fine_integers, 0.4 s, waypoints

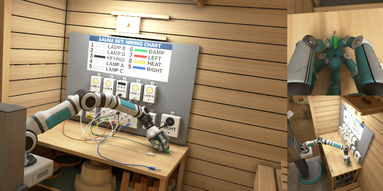R 677 -492 18, -5 -67 -74, -54 64 -54, 18, tips 0 -24 147, 24 -8 147, 5 3 145, 13 -17 93, -5 -4 145. Base. Camera -893 -927 609, 92 35 -17, 37 -92 11
67657,-49223,1758,7465,-26175,9816,1819,0,-2441,14664,2391,-805,14696,490,345,14508,1256,-1668,9347,-485,-379,14482,0,0,0

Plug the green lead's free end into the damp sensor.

67931,-47024,10191,12032,-24187,14058,1727,0,-2452,14667,2411,-782,14729,-266,-351,13852,1257,-1664,9384,390,135,13826,0,2,0
